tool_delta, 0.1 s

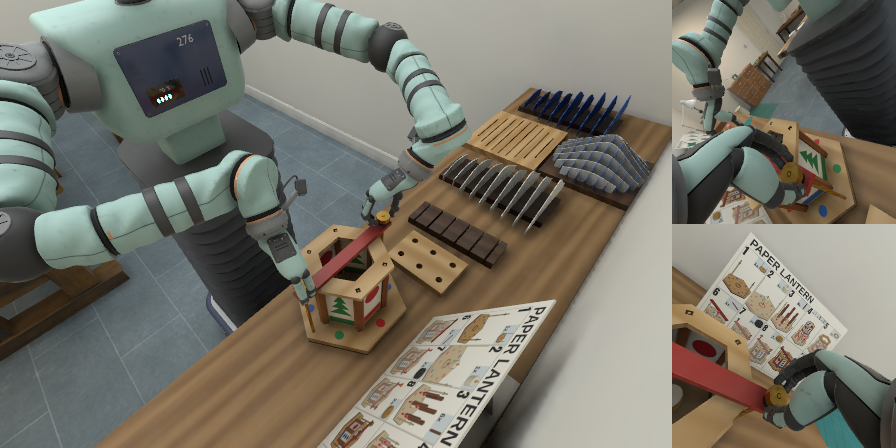R -93 488 306, 2 100 1, 45 0 -89, 26, tips 12 20 105, 21 58 106, 5 58 105. L 60 488 462, 0 100 1, 93 0 36, 27, tips 13 -19 104, 20 -59 105, 5 -58 105. Base. Camera 689, -5 74 67, 100 7 0

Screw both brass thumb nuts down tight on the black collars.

R499501501500499478510t501494499i500505500m500504500 L499500501500499478506t500503500i500497500m500497500 B500500500
